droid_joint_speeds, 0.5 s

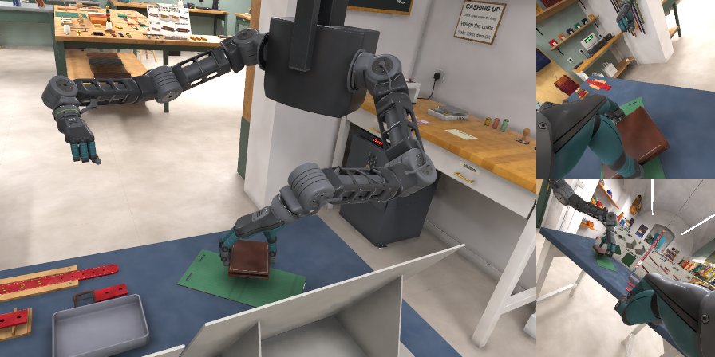R joints 57 32 -34 50 95 -79 -71, 675 -266 988, 7 27 -96, 31 91 27, 0, tips 35 65 102, 21 42 63, 6 41 64, -10 38 59. L joints 43 37 -37 81 72 -70 -36, 619 226 929, 0 1 -100, -55 83 0, 82, tips 15 1 125, 21 -95 125, 4 -96 125, -13 -96 122. Torso joints 388. Base. Camera 1200 603 1471, -76 -47 -45, -56 82 11

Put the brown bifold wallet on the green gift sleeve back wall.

[0.00, 0.00, 0.00, 0.00, 0.00, 0.00, 0.00, 1.00, 0.000, 0.000, 0.000, 0.000, 0.000, 0.000, 0.000, 0.000, 0.000, 0.000, 0.000, 0.000, 0.30, -0.39, -0.11, -0.67, 0.13, -0.14, -0.65, 0.30, 0.000, 0.000, 0.000, 0.000, 0.000, 0.000, 0.000, 0.000, 0.000, 0.000, 0.000, 0.000, 0.000, 0.000, 0.000, 0.000]
